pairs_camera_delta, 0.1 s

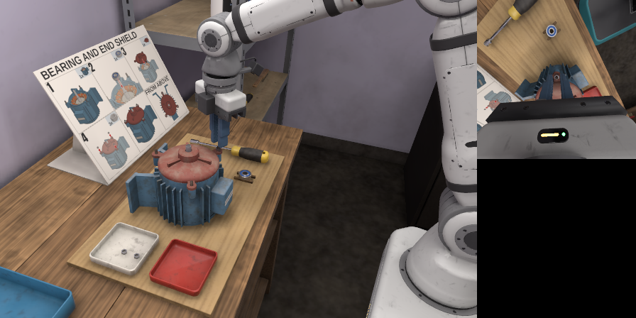R -42 -44 817, -4 82 57, 65 46 -61, 14. Camera 602, 5 -82 -57

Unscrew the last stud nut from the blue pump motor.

position x=-2 y=+12 z=+6
